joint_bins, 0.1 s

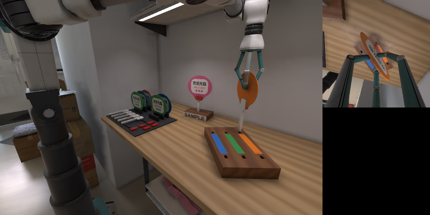R joints 101 48 -104 65 99 -88 120, 669 -473 1081, 0 0 -100, -25 -97 0, 0, tips 0 -4 198, 6 4 199, -4 3 199. Torso joints 452. Base. Camera -16 -716 1209, 61 73 -31, 75 -66 -4

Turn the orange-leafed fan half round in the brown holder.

128 128 128 128 128 128 128 31 128 128 128 128 128 128 128 128 128 128 128 128 128
